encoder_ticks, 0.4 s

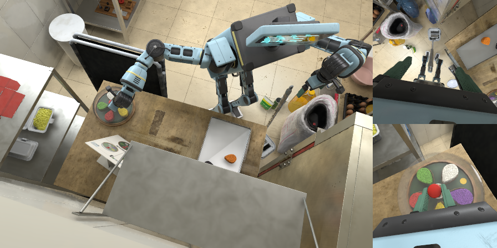R joints 109 126 -98 78 -118 79 100, -26 -864 893, -47 -38 -80, -62 78 0, 31. L joints 147 14 -71 83 -63 116 -100, 430 41 1203, 0 0 -100, 0 -100 0, 110. Torso joints 372. Base. Camera 722 -720 2247, -32 15 -94, 38 92 1
3288,3480,935,2933,705,2952,3189,31,3723,2203,1235,2995,1326,3365,914,110,372,0,0,2048

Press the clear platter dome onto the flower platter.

3286,3492,943,2949,704,2951,3195,0,3723,2203,1235,2996,1327,3365,915,110,372,0,0,2048
